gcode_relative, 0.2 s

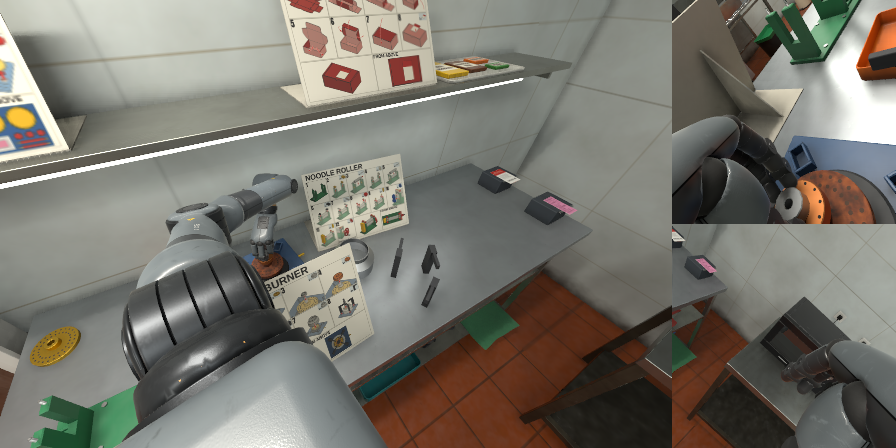R 510 -330 586, 0 0 -100, 100 0 0, 96, tips 17 -13 122, 29 106 123, 6 107 125, -18 107 121. L 232 666 119, 0 0 -100, 63 77 0, 25, tips 17 -26 124, 25 -68 125, 6 -66 125, -13 -40 67. Base. Head 54 43. Camera 98 67 769, 43 60 -68, 81 -58 0

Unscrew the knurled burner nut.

T2 G91 G1 X-0.1 Y0.5 Z0.2 A0.0 B0.0 C8.0 S20.0
T2 M100 (thumb) 0.0 -1.6 -1.0
T2 M100 (middle) 0.0 -3.6 -0.8
